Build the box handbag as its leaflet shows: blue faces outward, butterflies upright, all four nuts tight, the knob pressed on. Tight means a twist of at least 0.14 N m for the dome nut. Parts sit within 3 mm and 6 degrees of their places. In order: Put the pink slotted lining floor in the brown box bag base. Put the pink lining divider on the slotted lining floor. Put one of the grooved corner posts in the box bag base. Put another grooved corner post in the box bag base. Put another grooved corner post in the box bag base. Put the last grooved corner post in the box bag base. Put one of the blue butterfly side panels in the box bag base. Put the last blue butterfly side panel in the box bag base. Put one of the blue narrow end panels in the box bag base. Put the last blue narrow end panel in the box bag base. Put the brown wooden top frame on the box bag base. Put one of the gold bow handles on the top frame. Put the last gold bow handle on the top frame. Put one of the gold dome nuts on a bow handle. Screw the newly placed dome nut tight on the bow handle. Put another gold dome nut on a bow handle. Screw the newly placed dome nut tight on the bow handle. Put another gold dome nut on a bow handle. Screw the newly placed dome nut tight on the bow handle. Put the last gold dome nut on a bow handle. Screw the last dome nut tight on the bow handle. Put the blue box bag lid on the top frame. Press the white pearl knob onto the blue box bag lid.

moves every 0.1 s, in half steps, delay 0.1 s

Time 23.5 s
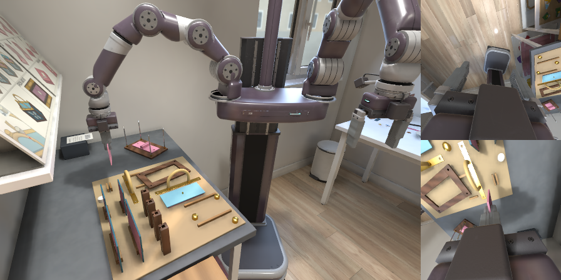C526 R406599439500600500405500468002e451490451 L604562377500600500400500499094e607462431

R523498622500546500500
R524504627502548499500
R522504628502550499500
R522504628502550499500
R522504628502550499500
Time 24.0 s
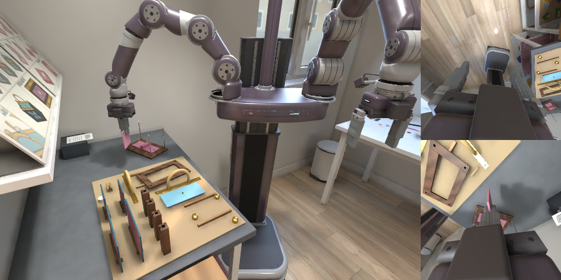C526 R411600471500600499401500511002e453486470 L604562377500600500400500499094e607462431

R524504627502548499500
R523506622503546501500
R521516605503540501500
R515530582500532500500
R510548556500522500500
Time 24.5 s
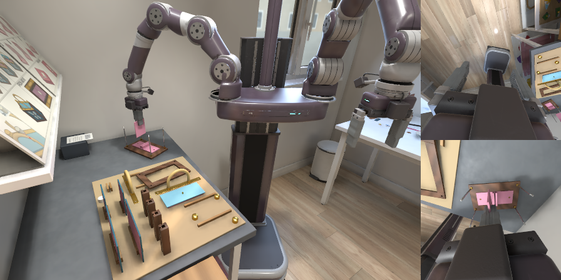C526 R416604500500600498412501548002e454489488 L604562377500600499400500499094e607462431

R508560536501514502500
R505554518503508501500
R502538506
R502520499
hold
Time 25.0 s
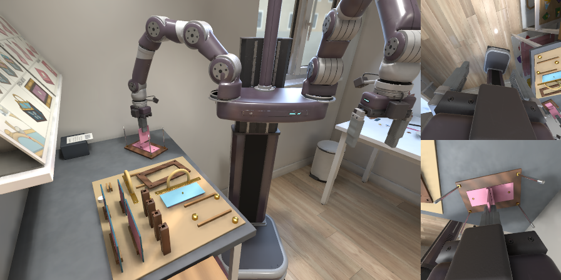C526 R417616505500600499416501554002e451498492 L604562377500600499400500499094e607462431

hold
R503498501
hold
hold
R502500499
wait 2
